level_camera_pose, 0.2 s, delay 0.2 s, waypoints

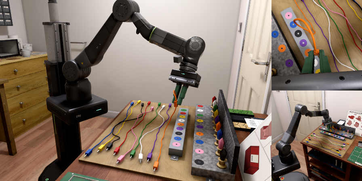R 163 284 765, -32 89 -33, -75 -3 66, 11. Camera 407, 0 30 95, 100 0 0
R541571441468589467425497566011

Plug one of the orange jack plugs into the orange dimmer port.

R545576438463583459426500567000
